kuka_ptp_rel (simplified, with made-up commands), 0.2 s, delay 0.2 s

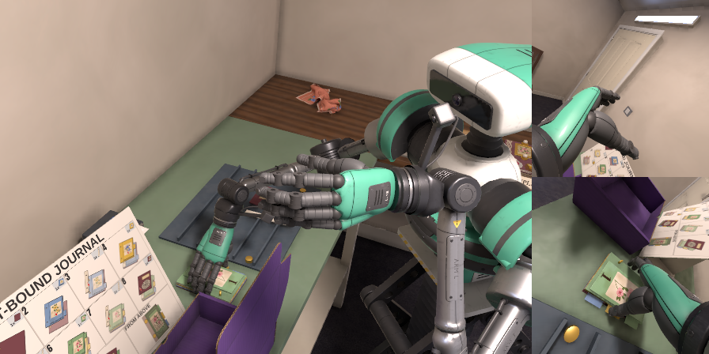R joints 28 44 -29 96 59 -70 -29, 492 -241 23, -6 -17 -98, 62 76 -17, 96, tips 14 18 127, 22 132 105, 5 132 108, -13 131 104, -30 124 84. L joints 59 30 -7 131 24 -84 99, 500 179 610, 73 -67 -11, -68 -70 -22, 96, tips 15 12 123, 21 -106 124, 4 -106 125, -13 -107 122, -28 -104 102. Torso joints 292. Base. Camera 708 705 979, -27 -79 -56, -96 28 6

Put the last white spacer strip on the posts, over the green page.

R: PTP_REL {A1 0.80, A2 0.44, A3 0.38, A4 1.24, A5 0.46, A6 -1.52, A7 0.91}
R: SET_thumb({thumb_x 0.9, thumb_y -15.8, thumb_z -8.3})
R: SET_index({index_x 0.1, index_y -0.6, index_z 1.1})
R: SET_middle({middle_x -1.0, middle_y -0.8, middle_z 0.1})
R: SET_little({little_x 0.4, little_y 1.1, little_z -1.5})
